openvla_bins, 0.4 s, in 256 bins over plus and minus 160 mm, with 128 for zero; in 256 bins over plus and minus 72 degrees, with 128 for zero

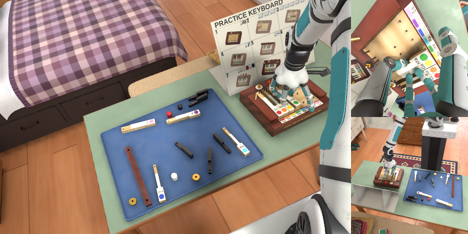R 396 -80 956, 16 56 81, -90 43 -11, 26, tips 0 -20 147, 93 -30 143, 12 16 147, -13 18 148, -93 -31 143. Base. Camera 826, -13 -63 -77

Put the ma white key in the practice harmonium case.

127 125 124 128 128 128 38 128 129 128 137 125 122 126 127 127 130 126 127 118 125 121 128 128 128
